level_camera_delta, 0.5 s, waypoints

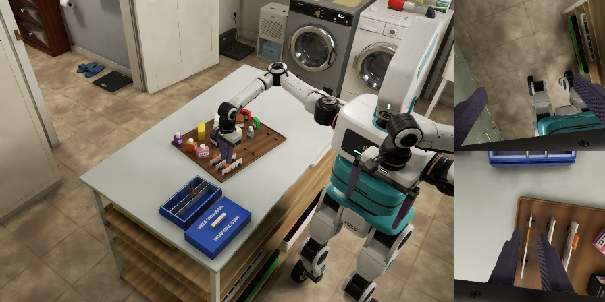R 12 1159 1262, -1 100 0, -69 0 72, 25. L 394 776 660, 0 100 0, -68 0 74, 128. Base. Camera 1259, 1 66 75, 100 -1 0

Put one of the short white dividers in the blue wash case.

R506504506500500499500 L500502500 B500500500
